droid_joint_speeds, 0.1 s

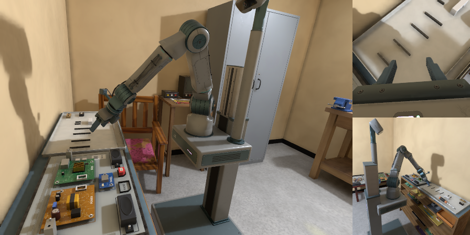R joints -50 33 -49 123 -37 10 -93, 575 -23 83, 49 -42 -77, -64 -76 1, 64. Torso joints 484. Base. Camera 574 871 417, -38 -88 -30, -93 37 9

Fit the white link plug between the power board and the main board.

[1.06, -0.21, 0.21, 0.15, -0.76, -0.95, -0.66, 0.37, 0.000, 0.000, 0.000, 0.00]
